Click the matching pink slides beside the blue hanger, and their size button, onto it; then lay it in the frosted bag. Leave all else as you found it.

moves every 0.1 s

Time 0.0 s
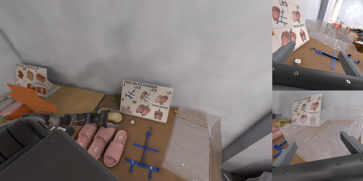C542 R591671281473512595596495528110e621617171 L468669367600507504504498400110e386610318 E533541

hold
R500493500 L500498500
R500483500 L500495500
R500470500 L500493500
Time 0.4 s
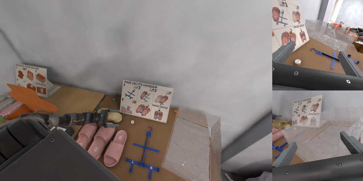C542 R591666281473512595596495528110e622615170 L468668367600507504504498400110e386609318 E533541

R500460500 L500493500
R500459500 L500494500
R500466500
R500479500
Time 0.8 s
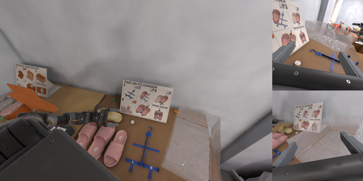C542 R591651281473512595596495528110e628607166 L468666367600507504504498400110e385608318 E533541

R500490500
hold
hold
B499500501
B490500510
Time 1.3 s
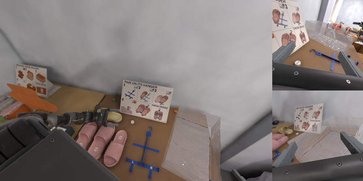C542 R590650281473512595596495528110e628606166 L468666367600507504504498400110e384608318 E533541

B475499526
L497499497 B460498542
R494496495 B450498552
L494497495 B445497555
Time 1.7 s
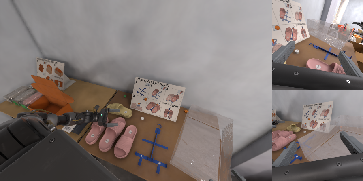C542 R590650281472512595596495528110e628606165 L467666367600507504504498400110e384607317 E533541

R499500499 B445497557
B452498549
R504502502 B464499535
B479499521
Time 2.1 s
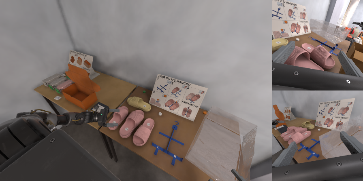C542 R591650282473512595596495528110e629606167 L468666368600507504504498400110e385608319 E533541

R503501502 L504501503
R503502503
R503502502 L504502503
hold
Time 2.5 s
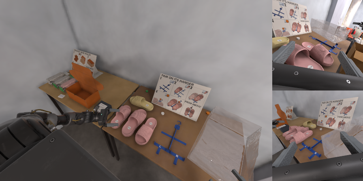C542 R590650281473512595596496528110e628606165 L467666367600507504504498400110e384608317 E533541

hold
hold
hold
hold
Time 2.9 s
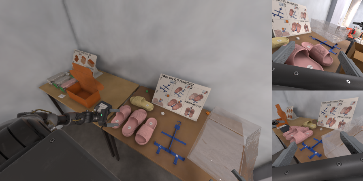C542 R591650281473512595596495528110e629606166 L468666367600507504504498400110e385608318 E533541

hold
hold
L502500504492499503492
L506501510483498505500
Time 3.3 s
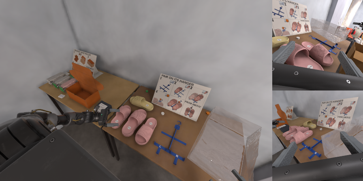C542 R591650281473512595596495528110e628606166 L468666368600509504505494400110e385607318 E533541

L511502518474496508500
L514504522468494511500
L516503524464492512500
L516504523463490512500
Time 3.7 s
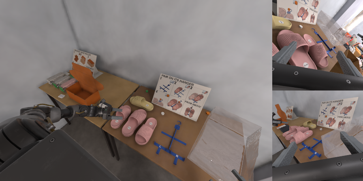C542 R591650281473512595596495528110e628606166 L473668376597524505516454413102e387605324 E533541

L517504521464488513500
L519503520464487513500
L521503519465485512500
L522503518466484512500
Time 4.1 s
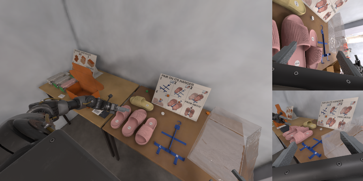C542 R591650281473512595596495528110e628606166 L481669385590543505539422451102e394604331 E533541

L523503516467482513500
L524503514468480513500
L525503511469478512500
L526503509470477512500
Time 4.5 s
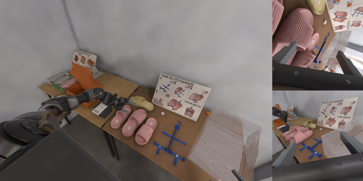C542 R591650281473512595596495528110e628606166 L491671391580560505560420503102e405605337 E533541

L526503506471476512500
L526504504472475513500
L526505502473473513500
L526505500475471513500
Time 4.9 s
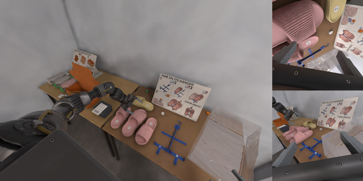C542 R591650281473512595596495528110e628606166 L502672393566575504561443555102e419606343 E533541

L525506497477470512500
L524507494478469512500
L522508491479468513500
L521507490481468513500
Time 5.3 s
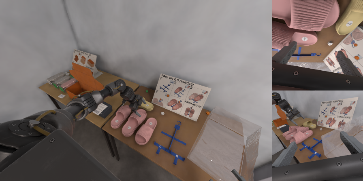C542 R591650281473512595596495528110e628606166 L512675390550586504535476591102e434608346 E533541

L520506488483467513500
L518507486484466513500
L515506484486465513500
L513506482488464513500
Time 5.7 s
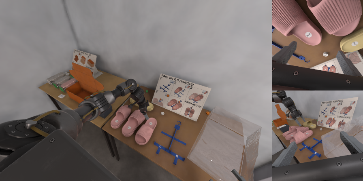C542 R590650281473512595596495528110e628606166 L519678385532595502490501599102e449609346 E533541

L511506481490463513500
L509507480491463513500e533497497
L507506480493463513500e531490501
L505505480494465513500e529484504
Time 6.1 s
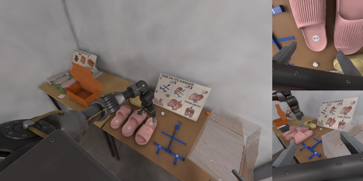C542 R591650281473512595596495528110e628606166 L523681377513599502440506580102e463608345 E533541

L502504483496471511500e524482505
L500503487498477508500e518484506
L499501493499487505500e510489504
hold
